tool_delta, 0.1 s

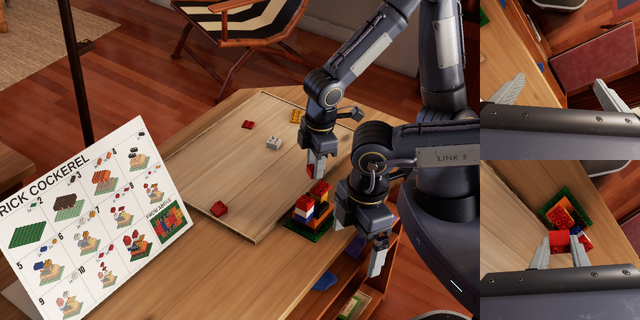R 184 931 1102, 0 100 0, 30 0 -96, 31. L 215 816 751, 0 100 0, 38 0 -92, 110. Base. Camera 1084, 1 64 77, 100 -1 0

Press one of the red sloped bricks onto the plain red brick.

R488514498499500481469 L500500500500500500500 B500500500
